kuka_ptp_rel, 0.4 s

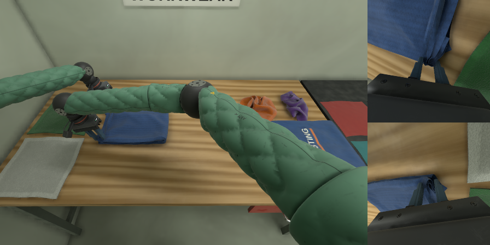R joints 73 -17 -98 66 74 -95 85, 640 392 838, 0 -25 -97, 0 97 -25, 28. L joints 73 52 -91 79 102 -65 -159, 865 395 839, 0 -35 -94, 0 94 -35, 28. Torso joints 747. Base. Head 0 48. Camera 144 9 1503, 66 -1 -75, 0 -100 1

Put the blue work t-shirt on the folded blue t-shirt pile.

R: PTP_REL {A1 -0.09, A2 1.31, A3 0.85, A4 1.98, A5 -0.19, A6 3.25, A7 0.44}
R: GRIP(49.6)
L: PTP_REL {A1 2.27, A2 -0.28, A3 -2.60, A4 2.22, A5 -6.70, A6 -2.02, A7 5.47}
L: GRIP(49.9)
